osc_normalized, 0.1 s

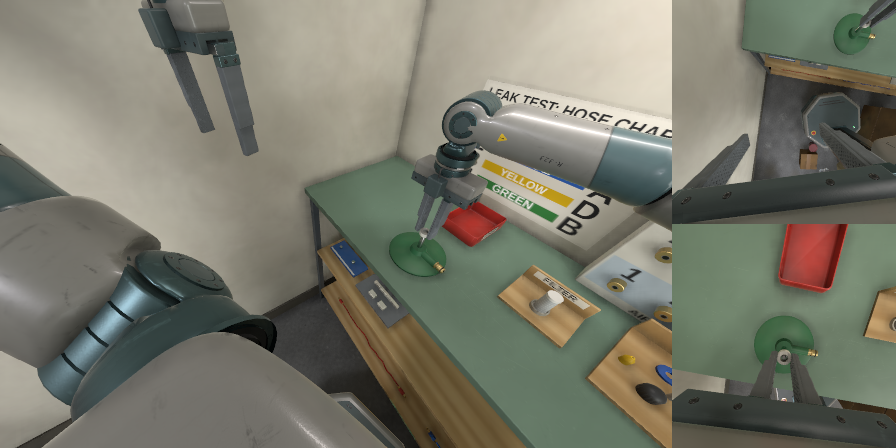R 547 130 97, 0 0 -100, -26 -97 0, 24. L 289 449 327, 0 0 -100, 0 -100 0, 128. Base. Camera 116 55 489, 55 46 -70, 64 -77 0

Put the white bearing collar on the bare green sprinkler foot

[-0.002, -0.004, -0.052, 0.000, 0.000, 0.000, 1.00, 0.000, 0.000, 0.000, 0.000, 0.000, 0.000, -1.00, 0.000, 0.000, 0.000]
